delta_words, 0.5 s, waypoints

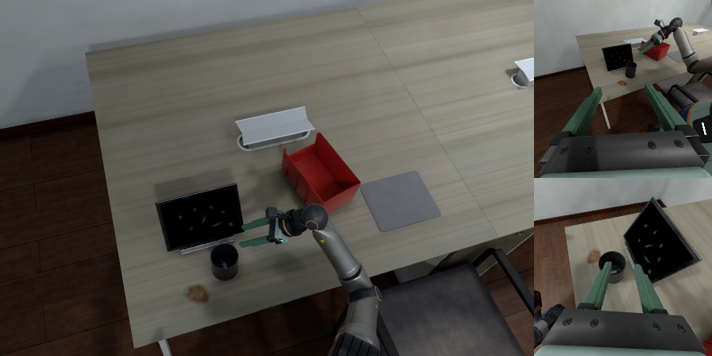R 8 1184 548, -75 65 6, 9 1 100, 42. L -181 1023 77, 14 40 91, 99 -12 -10, 80. Camera 1372, 5 85 53, 100 -6 0

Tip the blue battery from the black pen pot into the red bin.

R left 3 down 27 away 9 tipaway 1 ccw 2 tipright 2 L right 0
